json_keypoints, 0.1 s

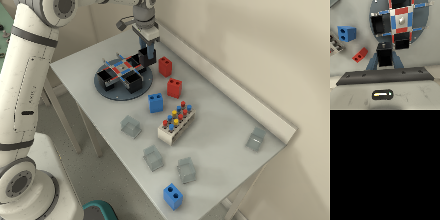R 603 285 149, 1 0 -100, -4 100 0, 39. Base. Camera 230 -432 818, 33 52 -79, 85 -53 1
{"arm": {"points": [602.0, 285.8, 268.8, 603.8, 255.8, 148.9, 601.7, 315.0, 148.7]}, "base": [0.0, 0.0, 0.000]}

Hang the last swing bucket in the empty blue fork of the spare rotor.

{"arm": {"points": [564.1, 341.2, 270.6, 566.5, 316.4, 150.6, 563.3, 366.5, 150.7]}, "base": [-0.1, 0.0, 0.000]}
